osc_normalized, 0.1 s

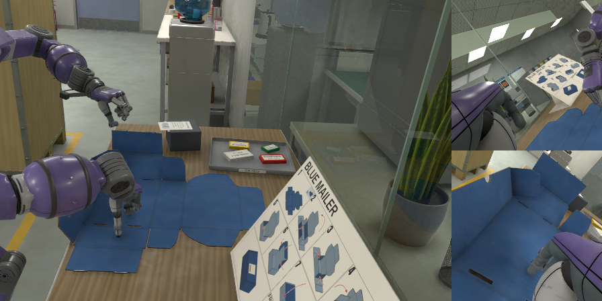R 530 -112 17, 1 1 -100, 9 100 1, 51, tips 15 0 124, 14 90 126, 6 44 73, -10 40 65. L 473 172 161, 51 -34 -79, -60 52 -61, 21, tips 17 -22 106, 17 -72 108, 6 -44 74, -10 -40 66. Base. Camera 715 -982 636, 6 90 -42, 100 -3 8

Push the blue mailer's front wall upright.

[0.000, 0.000, 0.000, 0.000, 0.000, 0.000, -0.11, 0.000, 0.000, 0.000, 0.000, 0.000, 0.000, 0.000, 0.000, 0.000, 0.000, 0.000, 0.000, -0.004, -0.025, -0.005, -0.004, 0.029, 0.024, 0.55, 0.000, 0.000, 0.000, 0.000, 0.000, 0.000, 0.000, 0.000, 0.000, 0.000, 0.000, 0.000, 0.000, 0.000, 0.000]
